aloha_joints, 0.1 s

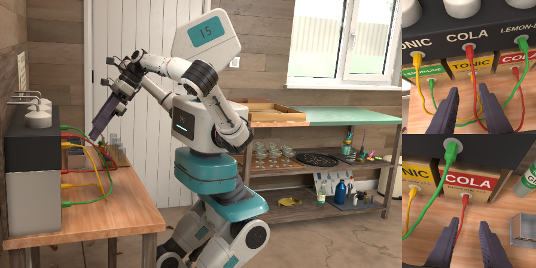R joints 134 37 -106 123 -89 80 -90, 456 -133 178, 56 -5 -83, -9 -100 0, 34. L joints 136 24 -97 103 -80 82 -106, 476 42 266, 57 -6 -82, -10 -99 0, 34. Torso joints 199. Base. Camera 734 1327 551, -44 -87 -23, -90 44 6
[2.372, 0.413, -1.689, 1.805, -1.392, 1.432, -1.848, 0.27, 2.341, 0.641, -1.843, 2.153, -1.547, 1.405, -1.574, 0.27, 0.199, 0.000, 0.000, 0.000]

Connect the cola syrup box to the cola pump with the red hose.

[2.415, 0.454, -1.666, 1.892, -1.348, 1.457, -1.802, 0.27, 2.423, 0.661, -1.764, 2.150, -1.419, 1.486, -1.605, 0.27, 0.199, 0.000, 0.000, 0.000]
